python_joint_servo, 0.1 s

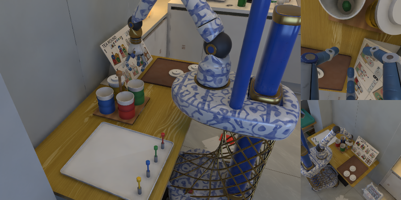R joints 20 36 6 109 -6 34 6, 489 -119 886, 1 0 -100, 96 -28 1, 60, tips 0 -38 147, 33 19 146, -33 19 147. Torso joints 571. Base. Camera -36 970 1558, 30 -74 -60, -93 -37 -1
arm.servo_j([0.349, 0.632, 0.097, 1.904, -0.097, 0.600, 0.097])
arm.gripper.move(0.060)
arm.move_thumb(0.000, -0.038, 0.147)
arm.move_index(0.033, 0.019, 0.146)
arm.move_middle(-0.033, 0.019, 0.147)
torso.move(0.571)
base.move(0.000, 0.000, 0.000)

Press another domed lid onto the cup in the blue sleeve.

arm.servo_j([0.467, 0.644, 0.092, 1.948, -0.105, 0.547, -0.015])
arm.move_index(0.034, 0.019, 0.147)
